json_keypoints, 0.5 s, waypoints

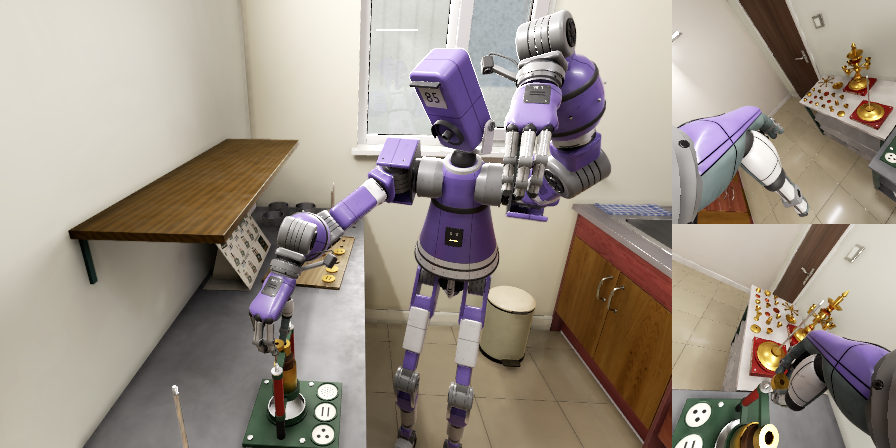R 680 -259 256, 2 0 -100, 99 -11 2, 20, tips 16 27 124, 24 63 125, 5 62 126, -10 43 56. L 586 122 620, 0 0 -100, -100 0 0, 96, tips 15 12 123, 21 -106 124, 4 -106 125, -13 -107 122. Base. Camera 1231 104 783, -85 -36 -38, -39 92 0
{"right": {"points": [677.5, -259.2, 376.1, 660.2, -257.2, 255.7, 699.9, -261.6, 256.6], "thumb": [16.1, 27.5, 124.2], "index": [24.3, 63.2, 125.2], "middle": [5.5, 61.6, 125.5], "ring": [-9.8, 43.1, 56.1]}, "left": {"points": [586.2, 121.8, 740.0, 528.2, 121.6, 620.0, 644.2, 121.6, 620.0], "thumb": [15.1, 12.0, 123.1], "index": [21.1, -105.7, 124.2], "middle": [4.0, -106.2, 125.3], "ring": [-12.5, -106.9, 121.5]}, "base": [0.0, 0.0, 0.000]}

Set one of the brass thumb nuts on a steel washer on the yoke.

{"right": {"points": [686.9, -253.6, 361.8, 676.7, -252.8, 241.6, 702.4, -254.9, 242.2], "thumb": [16.1, 39.5, 121.2], "index": [22.3, 55.7, 122.6], "middle": [6.5, 56.6, 123.5]}, "left": {"points": [585.9, 122.0, 740.0, 527.8, 121.7, 620.0, 643.8, 121.8, 620.0]}, "base": [0.1, 0.0, 0.000]}
